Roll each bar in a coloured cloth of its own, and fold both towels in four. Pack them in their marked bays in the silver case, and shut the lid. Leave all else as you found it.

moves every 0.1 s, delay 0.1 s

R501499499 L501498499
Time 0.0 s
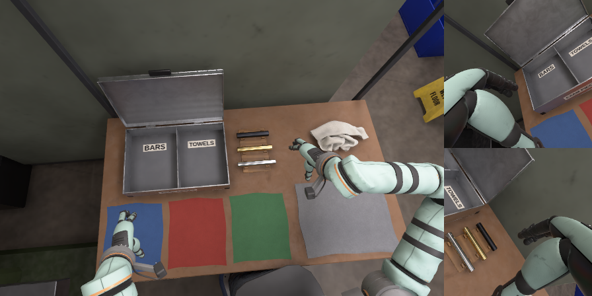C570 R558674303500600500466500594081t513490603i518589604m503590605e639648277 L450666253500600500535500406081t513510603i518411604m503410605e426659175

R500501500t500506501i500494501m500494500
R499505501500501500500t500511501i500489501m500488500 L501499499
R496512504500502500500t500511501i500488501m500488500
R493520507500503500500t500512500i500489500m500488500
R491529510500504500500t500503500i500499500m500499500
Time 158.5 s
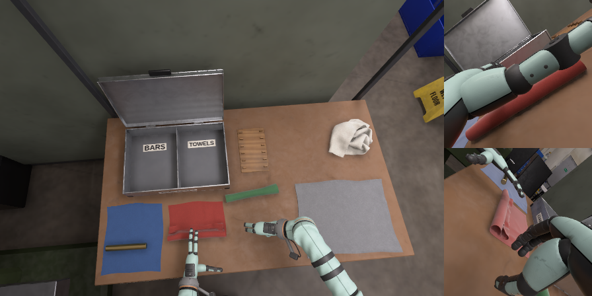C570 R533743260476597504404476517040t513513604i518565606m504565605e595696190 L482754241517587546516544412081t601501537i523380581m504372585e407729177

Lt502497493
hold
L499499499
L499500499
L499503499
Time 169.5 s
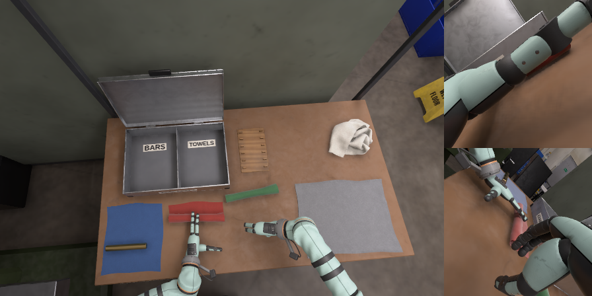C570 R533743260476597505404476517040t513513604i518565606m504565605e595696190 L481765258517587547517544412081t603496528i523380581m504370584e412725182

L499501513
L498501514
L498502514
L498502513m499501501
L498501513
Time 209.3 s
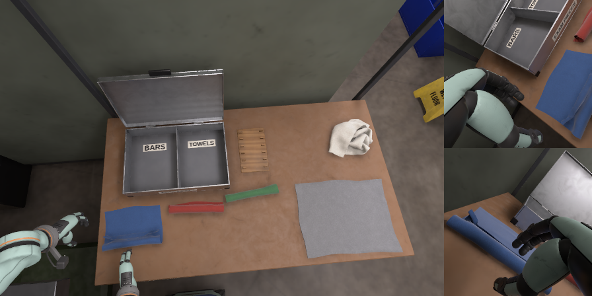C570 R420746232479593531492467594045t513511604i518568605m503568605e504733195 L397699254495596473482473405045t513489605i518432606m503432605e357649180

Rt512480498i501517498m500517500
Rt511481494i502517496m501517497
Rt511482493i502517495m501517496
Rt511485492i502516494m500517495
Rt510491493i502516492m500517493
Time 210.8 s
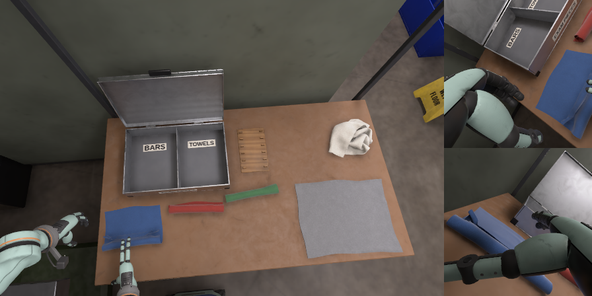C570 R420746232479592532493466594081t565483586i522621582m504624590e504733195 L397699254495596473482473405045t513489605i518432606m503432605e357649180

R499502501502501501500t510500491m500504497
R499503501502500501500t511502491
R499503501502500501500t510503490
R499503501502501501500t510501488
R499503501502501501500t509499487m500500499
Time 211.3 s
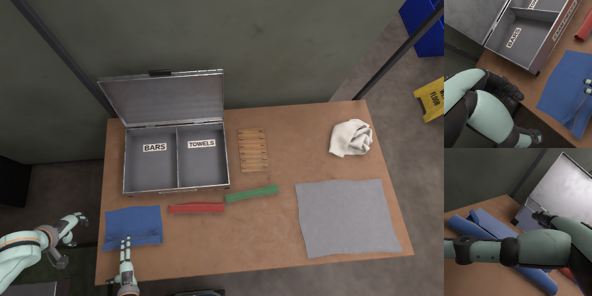C570 R419748233477591535494463593081t579488575i522621581m504629586e504733195 L397699254495596473482473405045t513489605i518432606m503432605e357649180

R500503501502501501500t507501490
R500503501502501501500t507502488m500501498e501497503
R499503501502500502500t507502486m500503496
R499503501502500501500t507503488
R499504500502501501500t505503491
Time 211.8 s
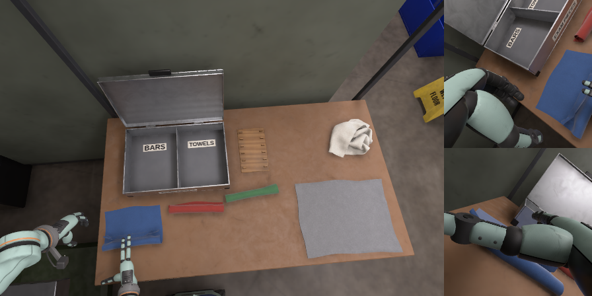C570 R418751234476589539496459591081t593490555i522621581m504628587e504732195 L397699254495596473482473405045t513489605i518432606m503432605e357649180

R499503500t504503492
R500503501501500501500t504502488
R500503501502500502500t504503486
R500502501502501502500t504505487
R500501500t503505489
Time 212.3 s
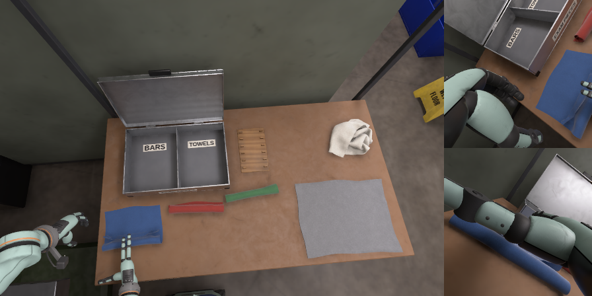C570 R417754235474587542498456590081t600497540i522621581m504629586e504733195 L397699254495596473482473405045t513489605i518432606m503432605e357649180

R500500499t502505490
hold
hold
R501500499
R501503498
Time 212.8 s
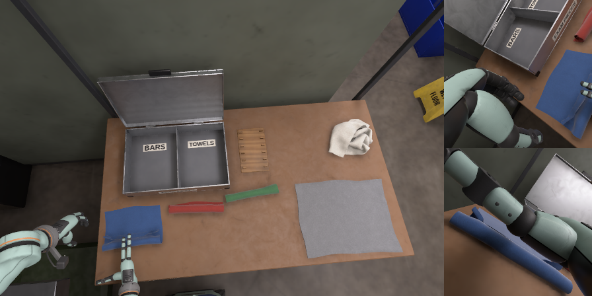C570 R417754236474587542499456590081t603503528i522621581m504629586e503733195 L397699254495596473482473405045t513489605i518432606m503432605e357649180

R500507497
R500510496
R501513495
R501514495e499502499
R500514495m500501498e499501500
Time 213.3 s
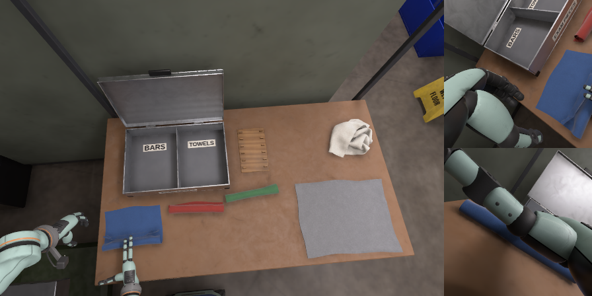C570 R417760234474587542499456590081t603503528i522621581m504629585e503734193 L397699254495596473482473405045t513489605i518432606m503432605e357649180

R500512497
R501509497
R501506499
R501505502m500503497
R500504505m499503496
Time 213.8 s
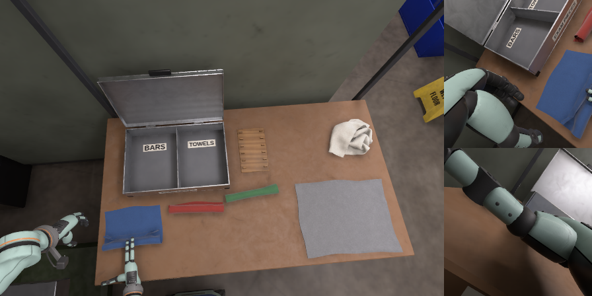C570 R417766233474587543499455590081t603503528i522621581m505630584e503735192 L397699254495596473482473405045t513489605i518432606m503432605e357649180

R500503509m498501498
R499501511i500499501m498497503
R499500511m499496505
R500500511
R500500511
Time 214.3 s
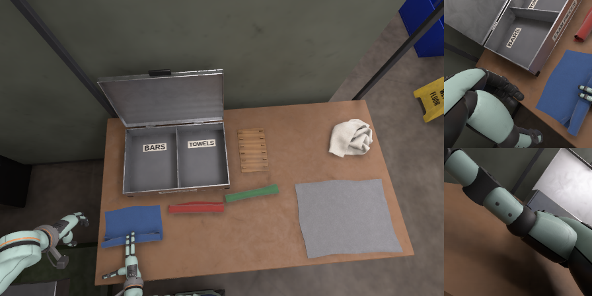C570 R416768238474587543499455590081t603503528i523622579m504631582e502734194 L397699255495596473482473405045t513489605i518432606m503432605e357649180

R499500512e496491506
R499500512e496490506
R500500511m499498503e496492505
R500500510
R500500509
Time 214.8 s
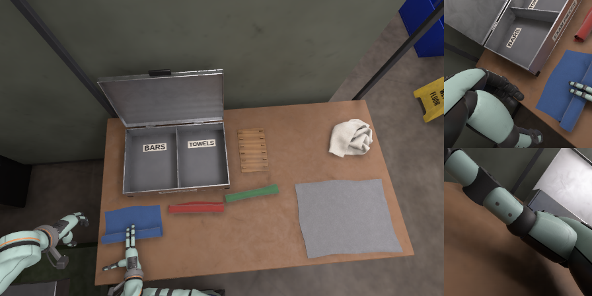C570 R415768245475587543499455589081t603503528i523621581m504631582e500730196 L397699254495596473482473405045t513489605i518432606m503432605e357649180

R500501506m499496505
R500501504m499495505
Rm498495506
Rm498494506
Rm499497503
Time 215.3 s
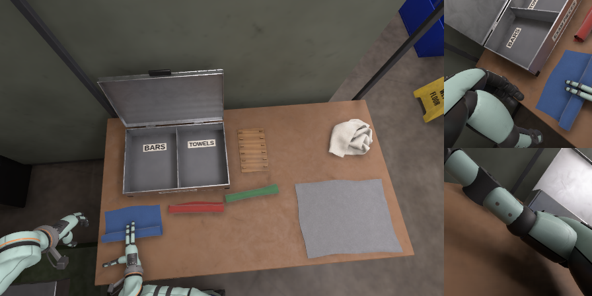C570 R415768248474586543499455589081t603503528i523621581m504629585e499728197 L397699254495596473482473405045t513489605i518432606m503432605e357649180

Rm500496504
Rm500498502
Rm500500501
Rm500500501
R501501502m500500501
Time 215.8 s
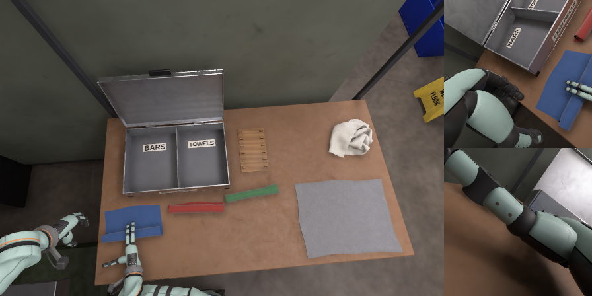C570 R415768248474586543499455589081t603503528i523621581m504629585e499728197 L397699254495596473482473405045t513489605i518432606m503432605e357649180

R501501504m500499502
R501501506m500497503
R500502509m499495506
R499502512m499494506
R500502513m498492507
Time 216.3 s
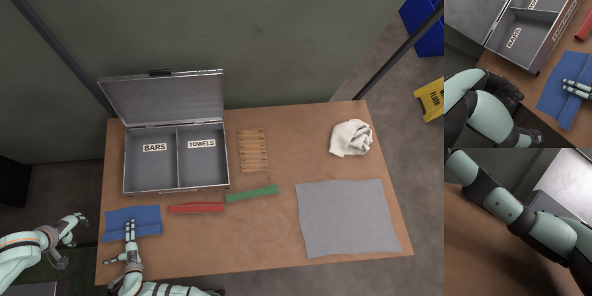C570 R414768251475586544499455589081t603503528i523621581m504630585e498727197 L397699254495596473482473405045t513489605i518432606m503432605e357649180

R500502514m498493507e494490505
R499502513m497495505e493488506
R499501513m497500501e492488505
R500500512m498501500e492489504
R500500512m500503498e491489502
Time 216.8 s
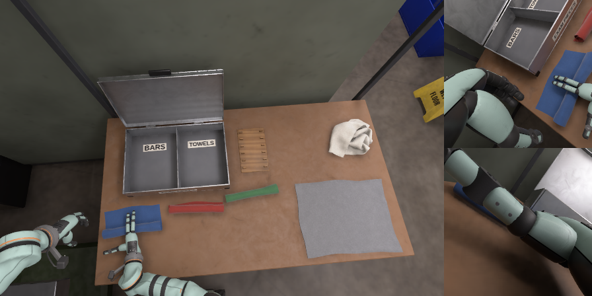C570 R413768259475587543499455590081t603503528i523621581m502626589e495722200 L397699254495596473482473405045t513489605i518432606m503432605e357649180

R500500512m502504496e490490501
R500499513m503504495e490490501
R500498513m502501498e489491501
R500496511m500500499
R500493509m500501498
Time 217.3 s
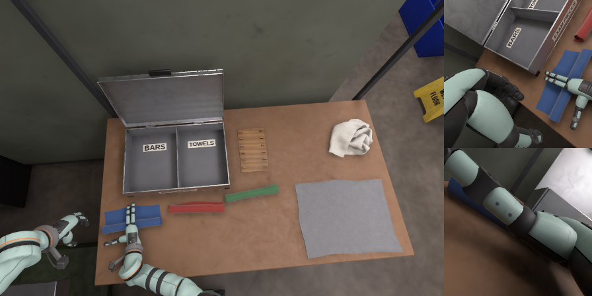C570 R412768266475587542499456590081t603503528i523621581m504629586e490716201 L397699254495596473482473405045t513489605i518432606m503432605e357649180

R500489505e497491503
R501486498m500503496e501488507
R503488487e508494507
R504493477e512503505
R504497472e512508502
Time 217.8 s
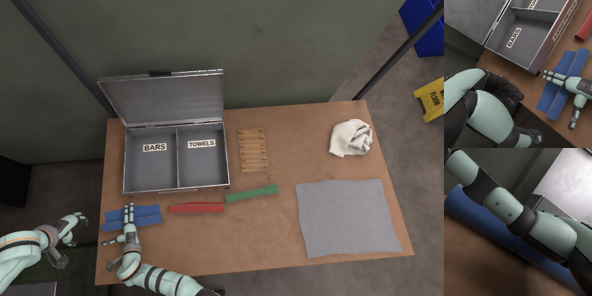C570 R413764264474587543499456590081t603503528i523621581m504629586e492712204 L397699254495596473482473405045t513489605i518432606m503432605e357649180

R504498471e510509500
R504498471e509509499
R504499474
R502503484
R501506495
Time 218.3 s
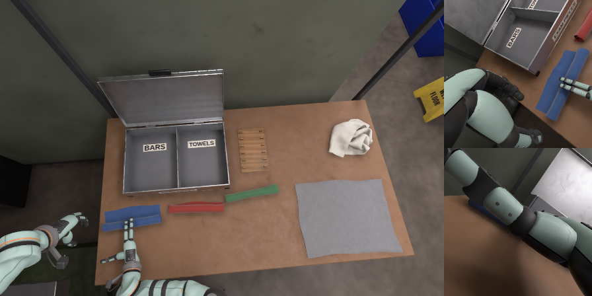C570 R414764250474587542499456590081t603503528i523621581m504629586e498717204 L397699254495596473482473405045t513489605i518432606m503432605e357649180

R500505505
R499503511
R499502513500500500500
R499501514
R500501514
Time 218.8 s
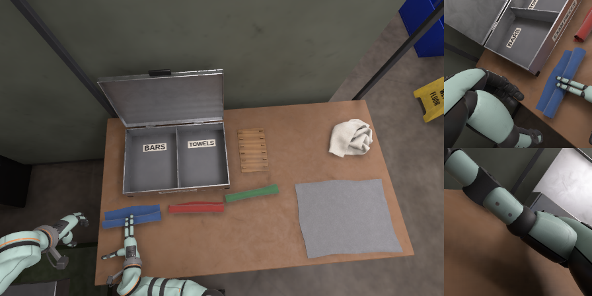C570 R413766255475587543499455589081t603503528i523621581m505632582e496717203 L397699254495596473482473405045t513489605i518432606m503432605e357649180

R500502514
R499501514
R499500513
R500500513e489493499
R500501513
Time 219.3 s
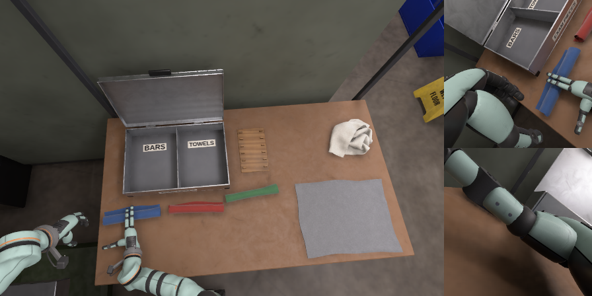C570 R412767263475587543499455589081t603503528i523621581m505631583e492715202 L397699254495596473482473405045t513489605i518432606m503432605e357649180

R500501512
R500500510
R501500507
R501500504
hold
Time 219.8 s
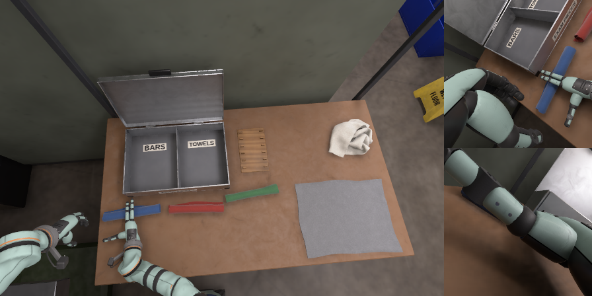C570 R412767269475587543499455590081t603503528i523621581m505631583e487713201 L397699254495596473482473405045t513489605i518432606m503432605e357649180

hold
hold
R502498499
R502495499
R502491499m499500500
R501487496
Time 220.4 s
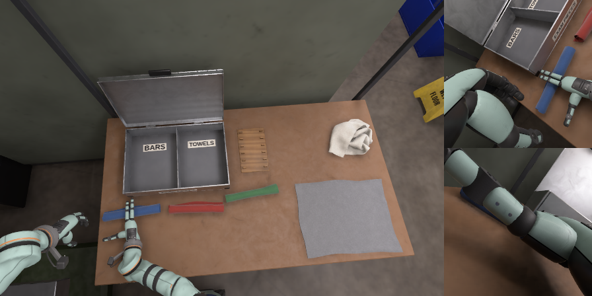C570 R412767269475587543499456590081t603503528i523621581m504630585e487713201 L397699255495596473482473405045t513489605i518432606m503432605e357649180

R502490486
R504494477
R504497476e511504504
R503500480
R502503491
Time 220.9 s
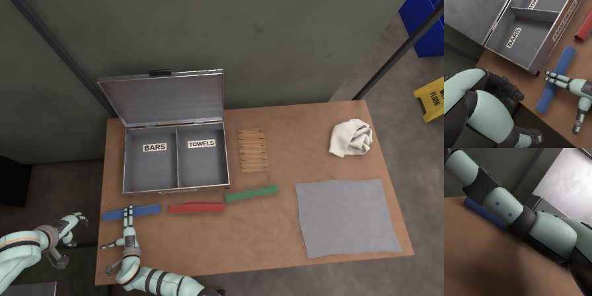C570 R412763263474587543499456590081t603503528i523621581m504630585e493713204 L397699254495596473482473405045t513489605i518432606m503432605e357649180

R501504502
R500503509
R499501512
R499500513
R500500512
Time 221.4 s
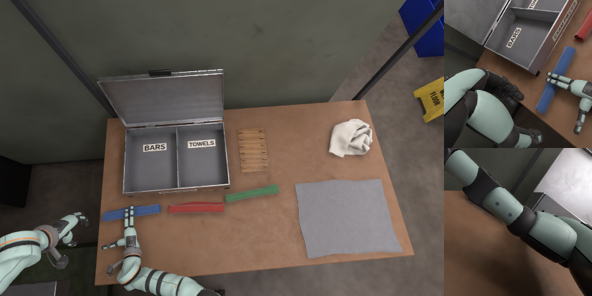C570 R412766263475587543499456590081t603503528i523621581m504630585e492714203 L397699255495596473482473405045t513489605i518432606m503432605e357649180

R501499511
R500497509
R500493505
R501489500
R502489499
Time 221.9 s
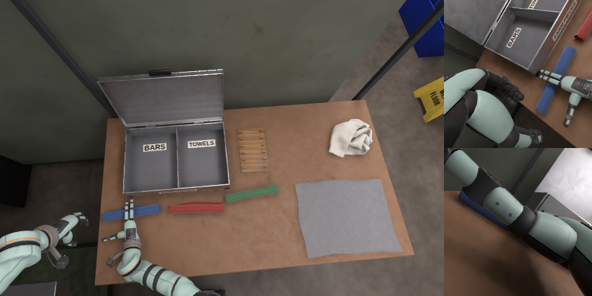C570 R411765269474587542499456590081t603503528i523621581m504630585e488712202 L397699255495596473482473405045t513489605i518432606m503432605e357649180

R502491499
R501493499
R501495499
hold
hold
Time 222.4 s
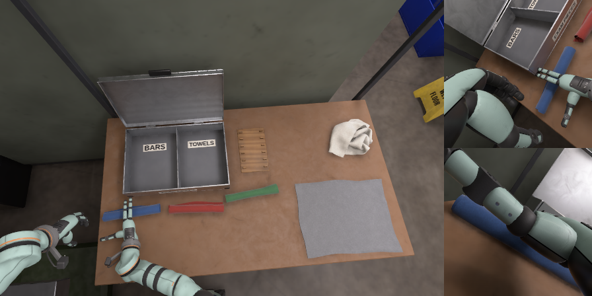C570 R411762269474587542499456590081t603503528i523621581m504630585e489711203 L397699255495596473482473405045t513489605i518432606m503432605e357649180

hold
R503495496 L502497498500501500500t500505500i500495500m500495500
R505492494499499499500e507494506 L502497498501502500500t500508500i500492500m500493500
R508488491497499498500 L503496497504504499500t500507500m500493500
R511483487496499497500 L503495496505505499500
R514479484495498496500 L503494496506507498500
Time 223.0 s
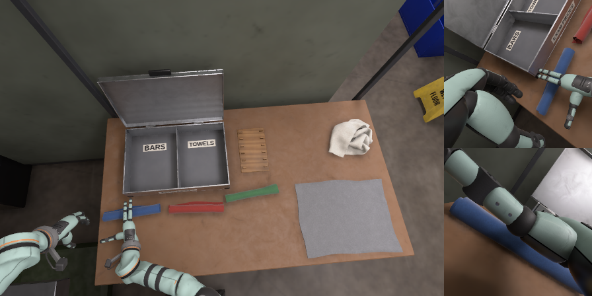C570 R413759267475588541498458591081t603503528i523621581m504630585e493709206 L397699254494597476479475405057t513495605i518425606m503426605e356649179

R517477483494498495500 L505494496507509498500
R520479485494498495500 L505494494508510497500
R523482487494498496500e524489510 L506494493508511495500
R525485490494498496500e525489509 L508494493507511494500
R528487493495498496500e526491508 L508494493508512494500
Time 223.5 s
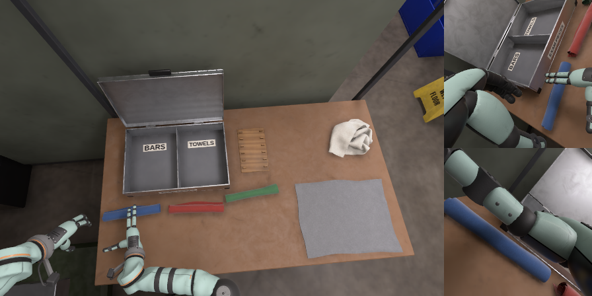C570 R423749259481593531491467594081t603503528i523621581m504630585e507705213 L399696252497599490461490408060t513497605i518424606m503424605e350651174

R529488494495499496500 L509495492508513494500
R529489495494499496500 L510495492508513494500
R530489495494499496500 L509495492507513494500
R530489495495499496500 L509495492507513494500
R529489495495498497500e525488502 L509495493508513494500
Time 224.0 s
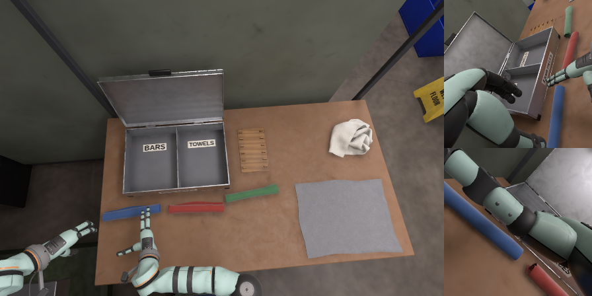C570 R438743256487597521486477596081t603503528i523621581m504630585e522700216 L404694249507600505440508420060t513497605i518424606m503424605e345656169

R529489495495498497500e525486501 L509495493508513493500
R530489496495499496500 L509496492507513493500
R531490496494499496500 L509496492507513494500
R531491497495499497500 L510496492506513493500
R532493499496499497500 L511496492505513492500
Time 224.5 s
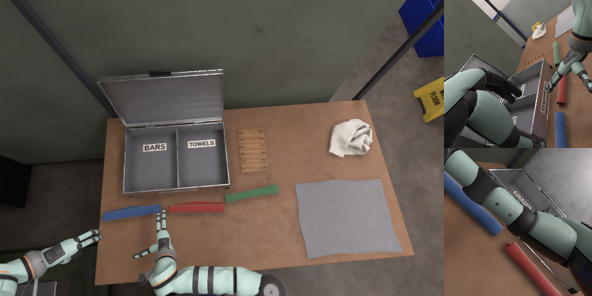C570 R454738253493599512482487597081t603503528i523621581m504630585e537694216 L409692246522596516425527440060t513497605i518424606m503424605e341661165

R534495501496499498500 L512497491504513492500
R535495502496499498500 L513497491503514492500
R534496502497499498500 L513496491503514492500
R534496503497499498500 L513497491503514491500e501523509
R535496503497499498500 L513497490503514491500e502529511
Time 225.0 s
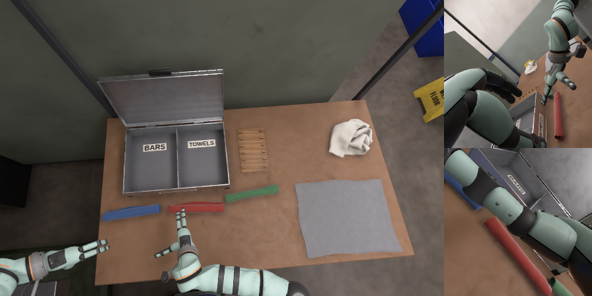C570 R473736254497600506479494598081t603503528i523621581m504630585e552690212 L416690242540590516417543464060t513497605i518424606m503424605e340669167

R534496502498499498500 L512497491503513492500e504529512
R530497502498499498500 L511498492503512493500e505526511
R525497502498500499500 L510498493502510494500e507523512
R518497500498500499500 L507498495501507496500e506519509
R510498500 L504498496501504497500e504512506
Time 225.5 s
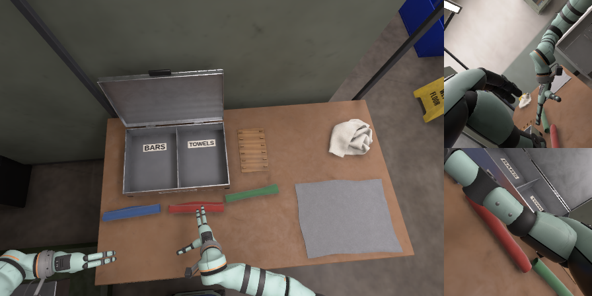C570 R490735255499600501478499597081t603503528i523621581m504630585e565687205 L422689237556583509419556486060t513497605i518424606m503424605e342682172

R504498500 Le503506504
R501498499
hold
hold
Rt497495514i498491510m500483514
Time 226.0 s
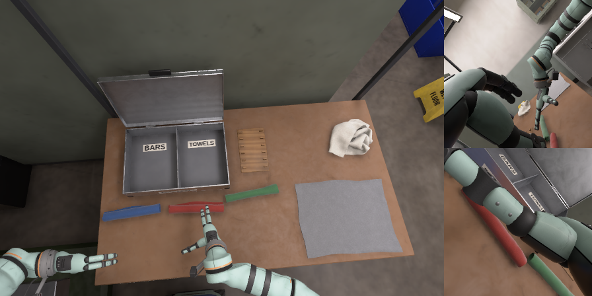C570 R492734256500600500477500597081t603503528i523621581m504630585e567686204 L423689237558581508420559490060t513497605i518424606m503424605e343686173

R501499499t484487540i495468523m500465519
Rt462483557m500463517
Rt437487558
Rt424497540m500490502
Ri500498501
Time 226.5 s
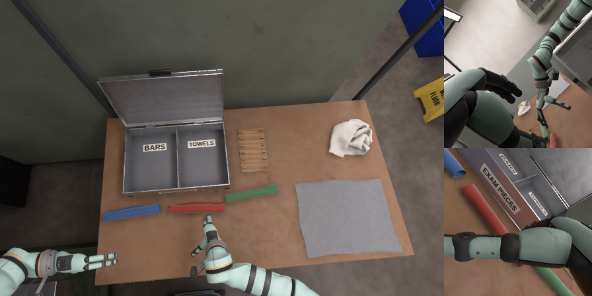C570 R493734256500600500477500597081t581489574i518594602m504596604e567686204 L423689237558581508420559489060t513497605i518424606m503424605e343686173

hold
hold
Rt496501500
hold
B500496500
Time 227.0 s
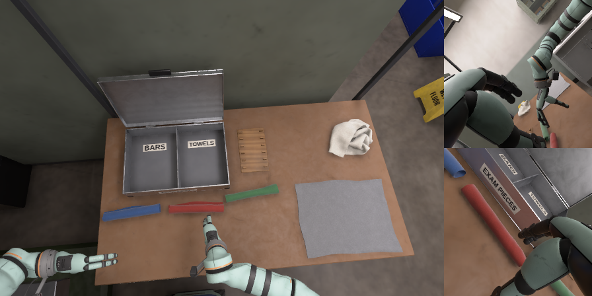C570 R493734256500600500477500597081t514489603i518589604m504590605e567686204 L423689237558581508420559489060t513497605i518424606m503424605e343685173

B500489500
B500480500
B501472500
B501464500
B500458500
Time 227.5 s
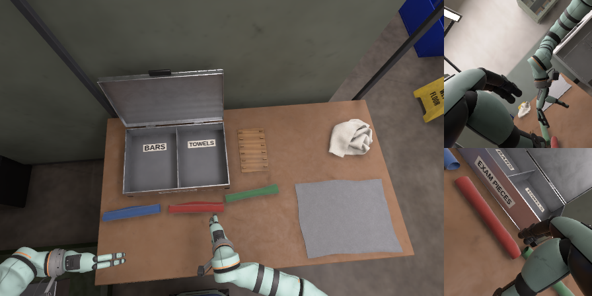C570 R500734256500600500477500597081t513489603i518589604m504590605e576686204 L431689237558581508420559489060t513497605i518424606m503424605e351685174

B500451500
R500498498 B501446499
B501441499
B501437500
B501434500
